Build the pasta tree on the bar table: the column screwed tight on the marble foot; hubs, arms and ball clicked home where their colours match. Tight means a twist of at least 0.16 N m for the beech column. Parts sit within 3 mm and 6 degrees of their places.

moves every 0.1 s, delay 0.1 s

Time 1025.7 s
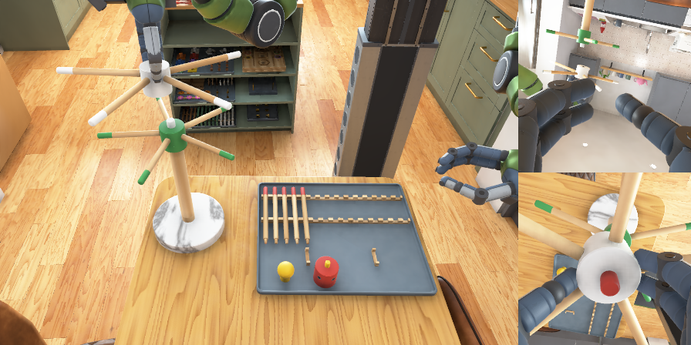C544 R455587407495600496472502596042t500472644i512531647m488531647e498591469 L580616370402514516485512402017t500518645i512484646m488484646e657621462

hold
R503503502499502500500 L497505506506502498500i500499500m500499500
R502511503498503499500 L489512513514504494500t500495498i500503499m500503499
R502522507499502499500 L477523524526506488500t500498500i500502500m500502500
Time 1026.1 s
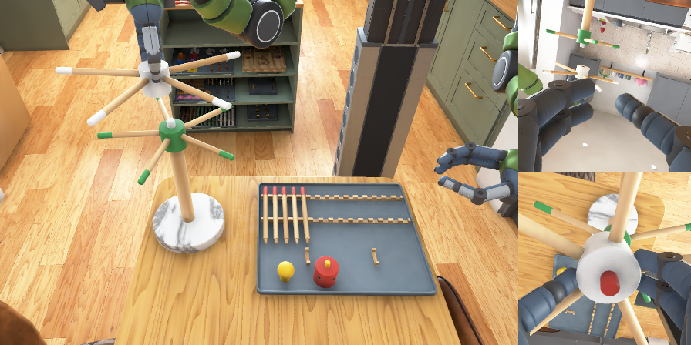C544 R455587407495600496472503596042t500472644i512531647m488531647e498592469 L580616370402514517485514402017t500518645i512483646m488483646e657621462

R504531510502500498500 L468533533537506482500t500494498i500504499m500504499
R506533512506497499500 L463540539545504475500t500488495i500510497m500509497
R508531511508495499500 L461543542548500470500t500499500i500501500m500501500
R507523508 L461544543547494465500t500496499i500504499m500504499
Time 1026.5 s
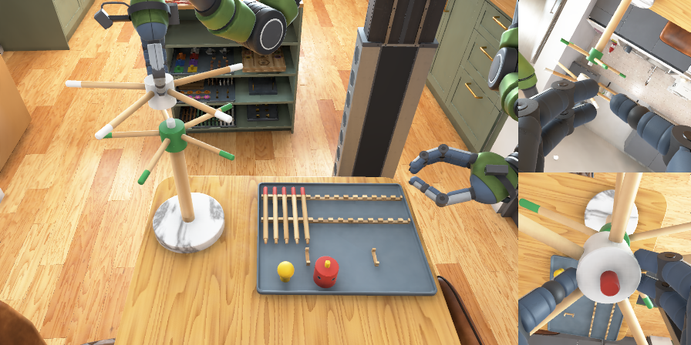C544 R455597409497600497473502596042t500472644i512531647m488531647e501598471 L570626379407522530484550415006t500511643i512488645m488488645e652618460

R505515505504497500500 L462544544543488461500t500507504i500495502m500496502
R503507503 L462543545538482457500m500496502
L462542546531478454500
R502500502 L461541548522473452500
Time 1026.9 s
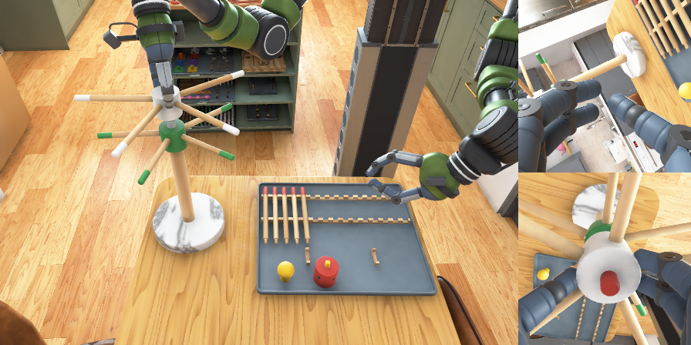C544 R457603411497600503469496595042t500472644i512531647m488531647e502601472 L558642394417541537521585452008t500513645i512487646m488488646e640613459

L462541549513470451500t500501500
L464540550502468453500
L467537548494469456500
L475529542489475465500
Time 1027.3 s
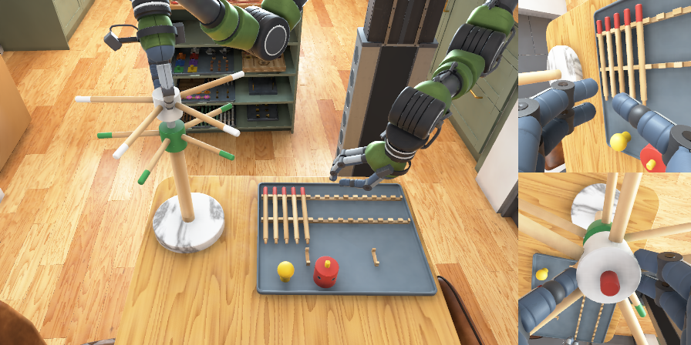C544 R457604411497600503469496595042t500472644i512531647m488531647e503601472 L545657409439575524574565484012t500515646i512486646m488486647e622606465

L483519531488482476500
L492510519491490487500
hold
L502501503498499498500
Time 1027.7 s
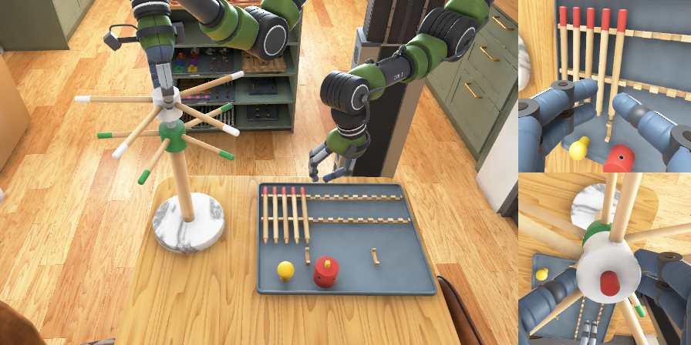C544 R457604411497600503469496595042t500472644i512531647m488531647e503601472 L538666420464593502593536499013t500515645i512486646m488486647e610602473

L502499502
hold
hold
hold
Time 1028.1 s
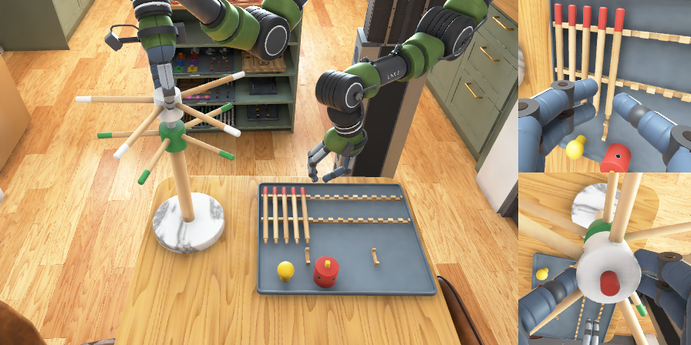C544 R457604411497600503469496595042t500472644i512531647m488531647e503601472 L538666420465594500594535499013t500515645i512486646m488486647e609602474

hold
R501497503
hold
hold
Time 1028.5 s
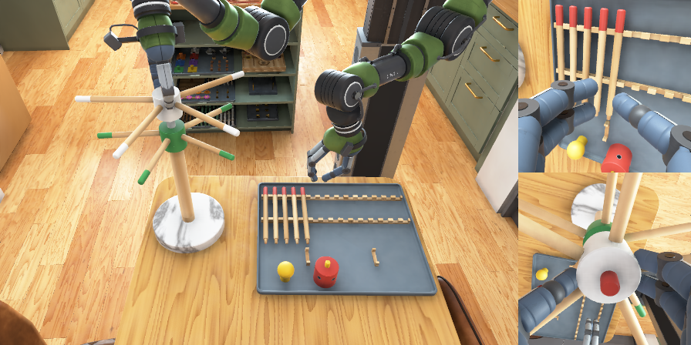C544 R457604411497600503469496595042t500472644i512531647m488531647e503601472 L538666420466594500594534499013t500515645i512486646m488486647e609602474

hold
Rt500528490m500473491
hold
hold
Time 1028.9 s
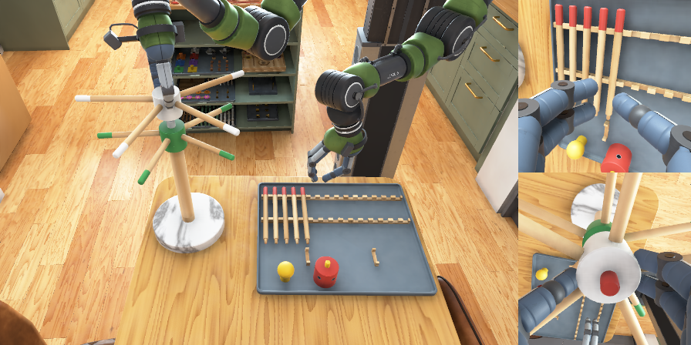C544 R457603411497600503469496595042t500472644i512531647m488531647e503601472 L538666420465594500594535499013t500515645i512486646m488486647e609602474

R502501500
R502504499
R502507499
R501509500
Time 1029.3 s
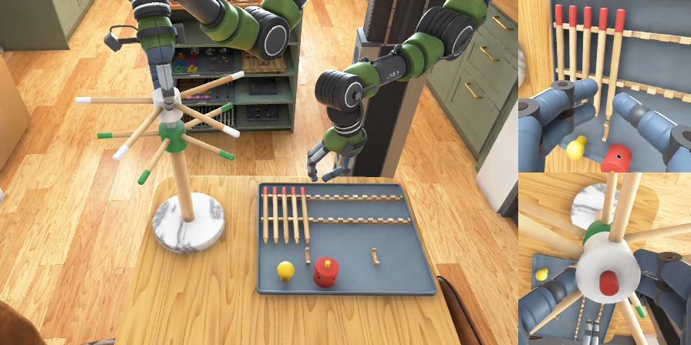C544 R457605411497600503469496595042t500472644i512531647m488531646e503601472 L538666420465594500594535499013t500515645i512486646m488486647e609602474

R501511500500500500500
R501513501
R502515501
R502517502
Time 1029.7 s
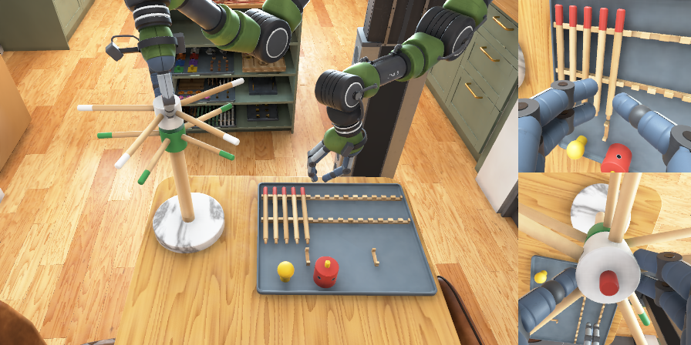C544 R456609410498600504469496595042t500472644i512531647m488531646e504603473 L538666420465594500594535499013t500515645i512486646m488486647e609602474

R502516502
R502517502
R501517501
R500515501t500529488m500474492
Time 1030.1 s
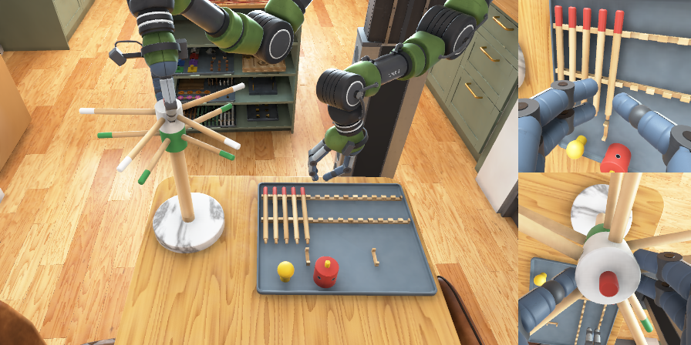C544 R457611411496600502469497595042t500472644i512531646m488531646e505605474 L538666421465594500594535499013t500515645i512486646m488486647e609602474

R500509501
R501502501
R501497501
R501495501 L500499500
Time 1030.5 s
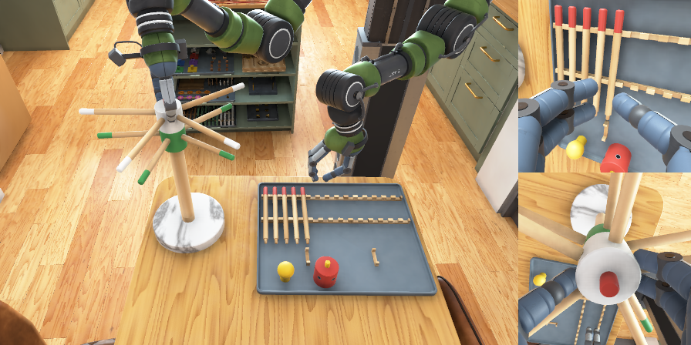C544 R457611410497600503469496595042t500472643i512531646m488531646e505604473 L538666421465594500594535499013t500515645i512486646m488486647e609601474

R502494502
R502495502
hold
hold
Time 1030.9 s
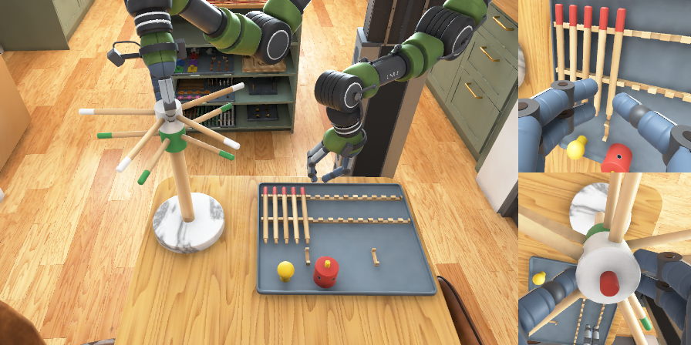C544 R457611410498600504469496595042t500472643i512531646m488531646e504604473 L538666420466594500594534499013t500515645i512486646m488486647e609602474

R502496502t500515496i500486497m500486497 L507494494
R502497501t500501500i500499500m500500501 L513488484500502501500
R502497501t500499500i500501500m500501500 L523477466500504502500
R502496501t500498500i500503500m500503500 L531468453499505502500
